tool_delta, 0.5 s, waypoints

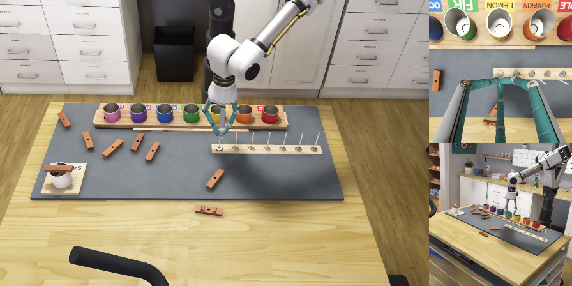R 47 873 874, 0 100 0, 88 0 -48, 0, tips 0 -7 200, 5 3 200, -6 3 200. Base. Camera 1818, 2 72 69, 100 -3 0

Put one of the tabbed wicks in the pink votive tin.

R487427445500500500499t500501500i497498499m503499500 B500500500
